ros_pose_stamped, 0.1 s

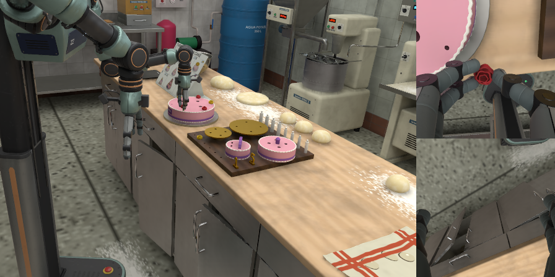R 359 -359 267, 0 0 -100, 0 100 0, 126, tips 0 -75 146, 12 74 147, -12 74 147. L 467 373 116, 1 3 -100, 29 -96 -3, 13, tips 0 16 145, 12 -14 146, -12 -15 146. Base. Camera 534 -1328 727, 3 91 -41, 100 -1 6
right_pose: {position: {x: 0.3593, y: -0.3590, z: 0.2669}, orientation: {x: 0.000, y: -1.000, z: -0.001, w: 0.001}}
right_gripper: {position: 0.1261}
right_thumb: {thumb_x: 0.0000, thumb_y: -0.0749, thumb_z: 0.1456}
right_index: {index_x: 0.0115, index_y: 0.0736, index_z: 0.1467}
right_middle: {middle_x: -0.0115, middle_y: 0.0736, middle_z: 0.1467}
left_pose: {position: {x: 0.4672, y: 0.3727, z: 0.1155}, orientation: {x: -0.989, y: -0.146, z: -0.006, w: 0.015}}
left_gripper: {position: 0.0132}
left_thumb: {thumb_x: 0.0000, thumb_y: 0.0156, thumb_z: 0.1446}
left_index: {index_x: 0.0115, index_y: -0.0144, index_z: 0.1460}
left_middle: {middle_x: -0.0115, middle_y: -0.0150, middle_z: 0.1463}
base: {forward: 0.0000, left: 0.0000, turn_left: 0.000}

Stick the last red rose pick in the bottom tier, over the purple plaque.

right_pose: {position: {x: 0.3591, y: -0.3594, z: 0.2667}, orientation: {x: 0.000, y: -1.000, z: 0.000, w: 0.001}}
left_pose: {position: {x: 0.4457, y: 0.4178, z: 0.1270}, orientation: {x: -0.984, y: -0.176, z: -0.001, w: 0.014}}
left_gripper: {position: 0.0000}
left_thumb: {thumb_x: 0.0000, thumb_y: -0.0038, thumb_z: 0.1353}
left_index: {index_x: 0.0115, index_y: 0.0000, index_z: 0.1399}
left_middle: {middle_x: -0.0115, middle_y: 0.0006, middle_z: 0.1397}
